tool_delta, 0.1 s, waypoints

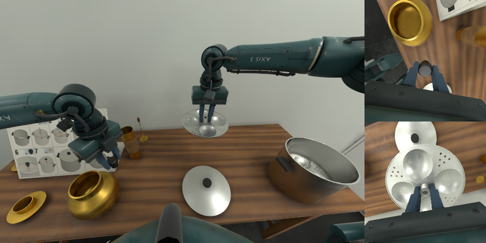R 88 277 374, -1 100 0, -100 -1 -1, 21. L -222 334 226, 0 100 -1, 42 1 91, 30. Base. Camera 551, 0 62 79, 100 0 0

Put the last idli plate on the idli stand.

R500500500500500500480 L501500500500500500470 B499460500
